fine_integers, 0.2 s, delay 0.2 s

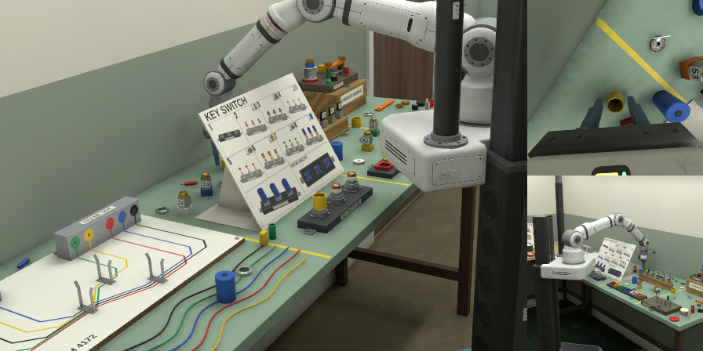R 492 537 29, -1 -1 -100, 3 -100 1, 45. Base. Camera -1386 771 683, 92 -16 -35, -20 -98 -6
49230,53689,2908,31330,502,-122,4516,0,0,0

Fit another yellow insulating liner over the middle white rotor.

49178,53683,2339,31344,503,-104,4516,11,0,0
